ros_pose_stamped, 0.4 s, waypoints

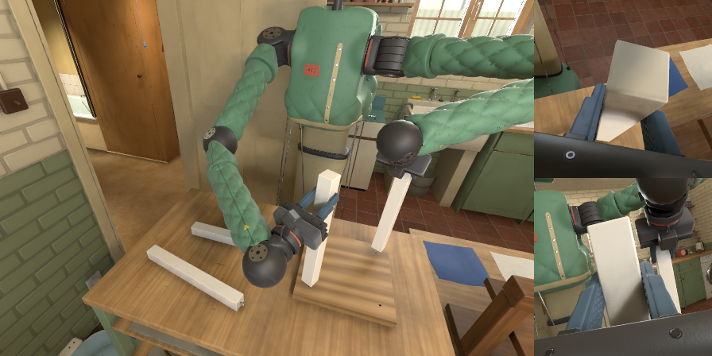R 742 183 357, -89 32 34, 34 94 0, 36. L 518 354 351, -72 25 -65, 33 94 0, 36. Camera 1242 252 700, -78 -34 -53, -41 91 3
right_pose: {position: {x: 0.7419, y: 0.1833, z: 0.3573}, orientation: {x: -0.101, y: -0.567, z: -0.139, w: 0.806}}
right_gripper: {position: 0.0358}
left_pose: {position: {x: 0.5178, y: 0.3537, z: 0.3513}, orientation: {x: -0.153, y: -0.895, z: -0.071, w: 0.414}}
left_gripper: {position: 0.0357}

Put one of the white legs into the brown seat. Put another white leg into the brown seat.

right_pose: {position: {x: 0.7416, y: 0.1838, z: 0.3488}, orientation: {x: -0.101, y: -0.566, z: -0.139, w: 0.806}}
right_gripper: {position: 0.0256}
left_pose: {position: {x: 0.5187, y: 0.3527, z: 0.3433}, orientation: {x: -0.153, y: -0.894, z: -0.071, w: 0.415}}
left_gripper: {position: 0.0258}
